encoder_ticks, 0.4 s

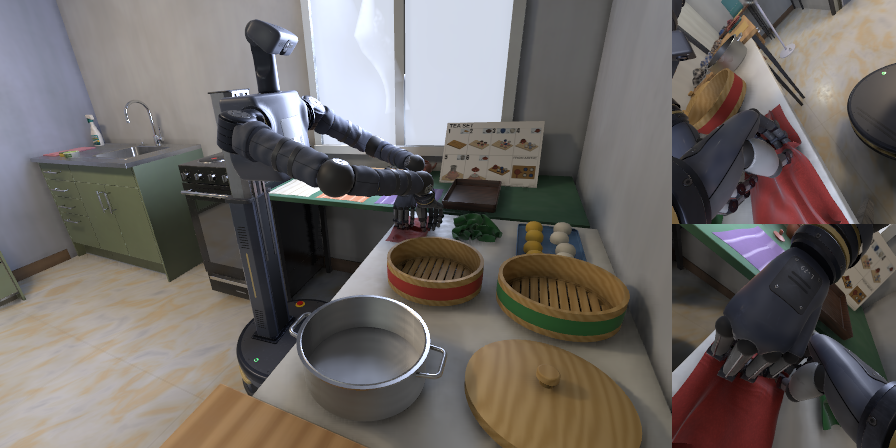R joints 71 12 -94 68 96 -43 -35, 545 80 14, 0 0 -100, 12 99 0, 3, tips 16 41 122, 21 58 124, 4 61 124, -12 58 122, -28 60 110. L joints 48 39 -66 95 88 -64 -54, 460 92 14, 0 0 -100, 11 99 0, 2, tips 16 -43 121, 21 -59 124, 4 -61 124, -13 -60 122, -28 -62 109. Torso joints 681. Base. Camera 708 -1027 521, -38 84 -39, 92 38 -8
2851,2179,974,2823,3137,1559,1650,3,16,41,122,21,58,124,4,61,124,-12,58,122,-28,60,110,2596,2494,1297,3131,3048,1321,1430,2,16,-43,121,21,-59,124,4,-61,124,-13,-60,122,-28,-62,109,681,0,0,2048

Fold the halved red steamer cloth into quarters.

2849,2177,974,2817,3138,1558,1647,10,15,35,124,21,60,125,4,61,125,-12,59,122,-27,61,110,2594,2492,1296,3126,3047,1321,1428,10,15,-35,124,21,-60,125,4,-62,125,-13,-59,122,-27,-61,109,681,0,0,2048
